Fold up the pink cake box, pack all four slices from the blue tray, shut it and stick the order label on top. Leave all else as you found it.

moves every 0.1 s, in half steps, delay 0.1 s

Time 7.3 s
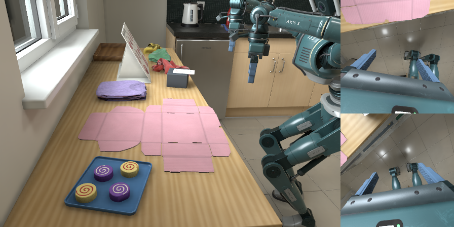C526 R584567592500600500528500596110e635524647 L580572487500600500528500596110e641526446

hold
B500501501
B501504502
B503507504
B505511506
B506515508
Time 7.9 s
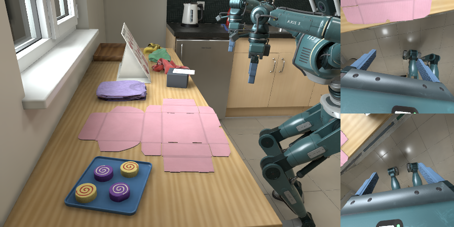C526 R583567589500600500527500596110e632524643 L579572484500600499527500596110e641526443

B507518509
B508521511
B509524513
B510527514
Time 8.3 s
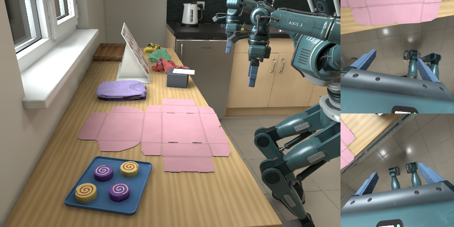C526 R577567580500600500524500597110e627524637 L577572475500600499525500597110e640526437

B511529515
B512532517
B513534518
B513535519
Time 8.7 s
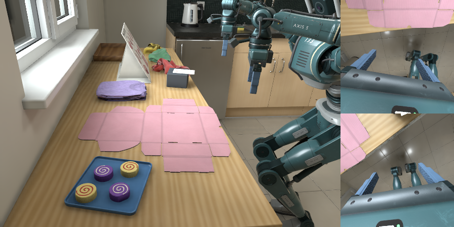C526 R569567564500600500520500598110e615524622 L573572459500600499520500598110e638526423

B514536520
B514538520
B514539520
B514539521
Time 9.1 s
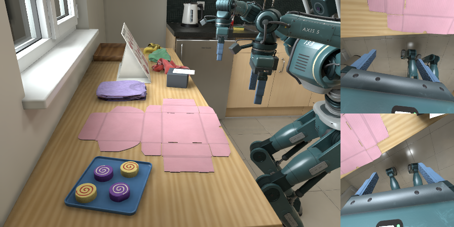C526 R559567542500600500514500599110e602524603 L569572438500600500514500599110e636526406

B515538521
B515538520
B514537520
B513536519
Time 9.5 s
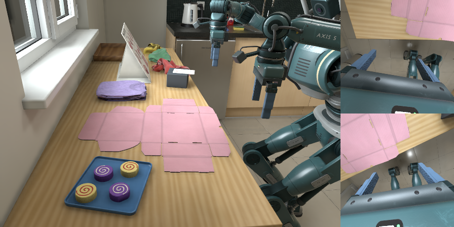C526 R548568516500600500507500600110e586524577 L566572412500600500507500600110e635526383

B513535519
B513533518
B512531517
B511529515
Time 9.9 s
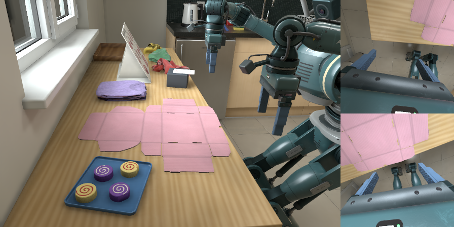C526 R542567495500600500501500600110e576524559 L565572392500600500501500600110e636526368

B510526513
B509523512
B507520511
B506517509
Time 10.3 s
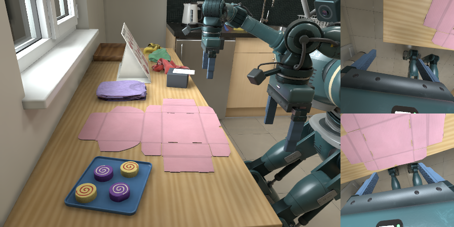C526 R538567481500600500498500600110e571524548 L565572379500600500498500600110e637526359

B505513507
B504510505
B503506503
hold
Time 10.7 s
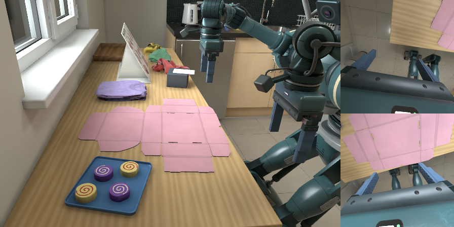C526 R536568472500600500495500600110e567524540 L566572371500600500495500600110e637526352

hold
hold
hold
hold
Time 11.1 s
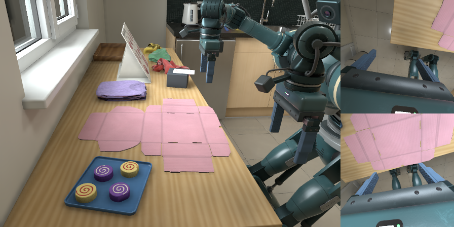C526 R536567471500600500495500600110e567524539 L566572370500600500495500600110e637526352

E493505
E472520
E444540
E424553
E425553
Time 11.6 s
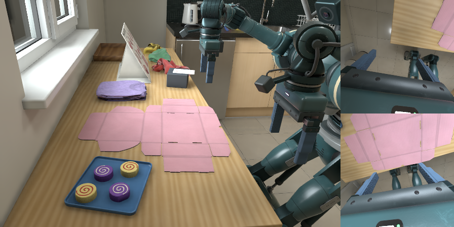C526 R536567471500600500495500600110e567524539 L566572370500600500495500600110e637526352

E447537
hold
hold
hold
